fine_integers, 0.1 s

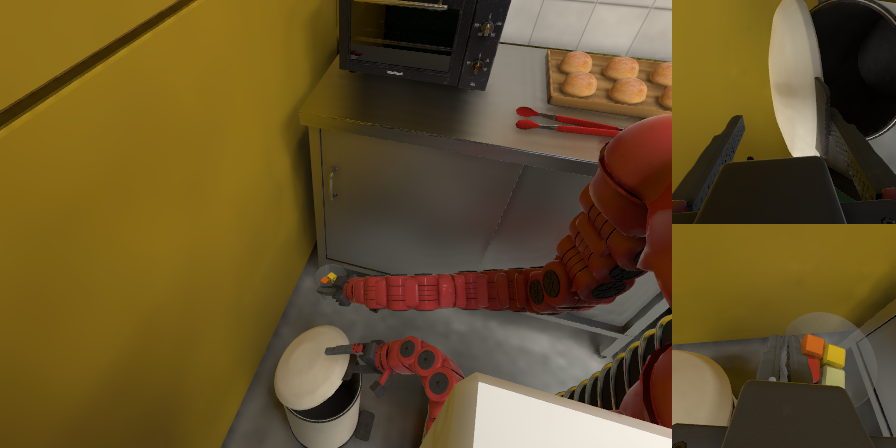R 652 -231 525, 73 -25 -64, -23 -97 11, 6. L 538 -46 513, 76 -1 -65, -65 0 -76, 80. Camera 406 361 1509, 22 -64 -74, -95 -31 -1
65247,-23054,52527,26646,-2441,12172,594,53813,-4632,51294,-17101,17065,-7963,8000

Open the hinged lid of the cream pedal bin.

65223,-23048,52557,26633,-2429,12170,15,57897,-4575,56352,-17018,16728,-8040,8000
